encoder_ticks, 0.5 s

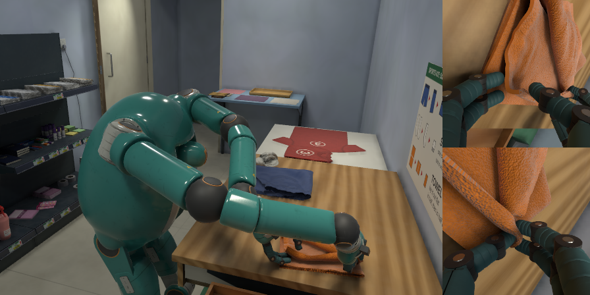R joints 86 50 -77 55 134 -51 -66, 671 -142 897, 25 67 -70, 25 66 71, 0, tips 0 -9 145, 12 6 147, -12 4 147. L joints 116 -15 -99 43 76 -87 -63, 504 -174 897, 53 35 -77, 65 42 64, 27, tips 0 23 146, 12 -21 147, -12 -21 147. Torso joints 460. Base. Camera 544 -1020 1476, -26 91 -33, 96 29 3
3023,2615,1172,2673,3567,1469,1294,0,0,-9,145,12,6,147,-12,4,147,3367,1880,917,2536,2911,1055,1332,27,0,23,146,12,-21,147,-12,-21,147,460,0,0,2048

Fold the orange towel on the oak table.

3023,2615,1172,2674,3567,1469,1294,0,0,17,130,12,-15,135,-12,-16,135,3373,1870,923,2526,2913,1048,1330,26,0,23,146,12,-22,146,-12,-21,146,460,0,0,2048
